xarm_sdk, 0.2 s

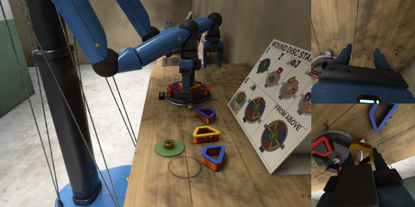R 440 9 91, 0 -1 -100, -18 -98 1, 56. L 537 364 89, 0 0 -100, 99 16 0, 66. Base. Camera 506 -865 420, -21 89 -41, 98 20 -6
right.set_servo_cartesian([439.9, 9.1, 91.1, 179.5, -0.1, -10.3])
right.set_gripper_position(506)
left.set_servo_cartesian([536.8, 364.2, 88.8, -179.9, -0.1, 99.3])
left.set_gripper_position(597)
base.move(0.0, 0.0, 0.0)

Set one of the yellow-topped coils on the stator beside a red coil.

right.set_servo_cartesian([443.6, 75.8, 91.8, 180.0, 0.1, -14.8])
right.set_gripper_position(416)
left.set_servo_cartesian([536.7, 364.2, 88.6, -180.0, 0.0, 99.3])
base.move(0.0, 0.2, 0.0)
